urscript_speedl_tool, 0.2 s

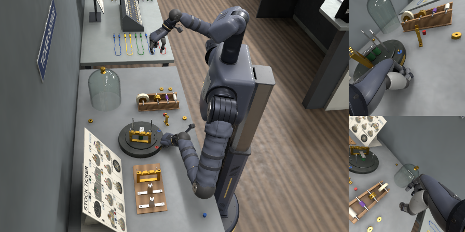R -24 975 1512, -1 100 1, -90 -1 -44, 23, tips 15 21 124, 15 73 125, 7 44 74, -10 40 66, -21 39 59. L 82 1321 1115, 12 97 20, 80 3 -61, 0, tips 35 -65 102, 20 -42 63, 5 -42 67, -9 -38 58, -22 -37 55. Base. Camera 1311, 5 70 71, 100 -8 0

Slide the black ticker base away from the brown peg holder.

speedl(in_tool([0.000, 0.000, 0.000, 0.00, 0.00, 0.00]), a=5) # right
rq_move(194) # right
set_thumb([0.000, 0.000, 0.000]) # right
set_index([0.000, 0.000, 0.000]) # right
set_middle([0.000, 0.000, 0.000]) # right
set_ring([0.000, 0.000, 0.000]) # right
set_little([0.000, 0.000, 0.000]) # right
speedl(in_tool([0.026, -0.053, 0.007, 0.00, 0.00, 0.00]), a=5) # left
rq_move(255) # left
set_thumb([0.000, 0.000, 0.000]) # left
set_index([0.000, 0.000, 0.000]) # left
set_middle([0.000, 0.005, -0.003]) # left
set_ring([0.000, 0.000, 0.000]) # left
set_little([0.000, 0.000, 0.000]) # left
set_base([0.000, 0.000, 0.00])
